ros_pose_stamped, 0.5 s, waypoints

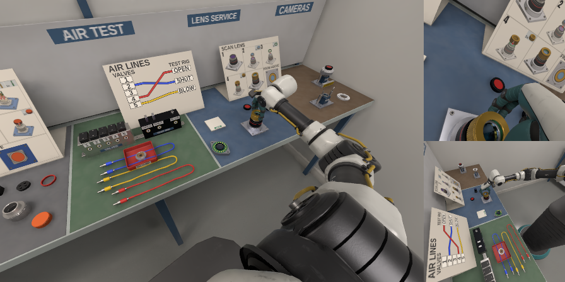R 464 -618 968, 1 0 -100, 89 -46 0, 51, tips 14 14 124, 24 80 125, 6 81 125, -10 40 62, -21 39 55. Base. Head -36 46. Camera 66 -54 1477, 55 -41 -73, -59 -81 1
pose: {position: {x: 0.4642, y: -0.6176, z: 0.9677}, orientation: {x: -0.855, y: -0.519, z: -0.004, w: 0.000}}
gripper: {position: 0.0514}
thumb: {thumb_x: 0.0136, thumb_y: 0.0136, thumb_z: 0.1242}
index: {index_x: 0.0242, index_y: 0.0795, index_z: 0.1253}
middle: {middle_x: 0.0064, middle_y: 0.0806, middle_z: 0.1253}
ring: {ring_x: -0.0097, ring_y: 0.0402, ring_z: 0.0617}
little: {little_x: -0.0207, little_y: 0.0392, little_z: 0.0554}
base: {forward: 0.0000, left: 0.0000, turn_left: 0.000}
head: {pan: -0.627, tilt: 0.802}

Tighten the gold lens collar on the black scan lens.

pose: {position: {x: 0.4643, y: -0.6181, z: 0.9678}, orientation: {x: -0.927, y: -0.375, z: -0.001, w: -0.001}}
gripper: {position: 0.0352}
thumb: {thumb_x: 0.0199, thumb_y: 0.0437, thumb_z: 0.1179}
index: {index_x: 0.0220, index_y: 0.0647, index_z: 0.1233}
middle: {middle_x: 0.0061, middle_y: 0.0655, middle_z: 0.1221}
ring: {ring_x: -0.0096, ring_y: 0.0410, ring_z: 0.0573}
little: {little_x: -0.0211, little_y: 0.0403, little_z: 0.0516}
base: {forward: -0.0001, left: 0.0001, turn_left: 0.000}
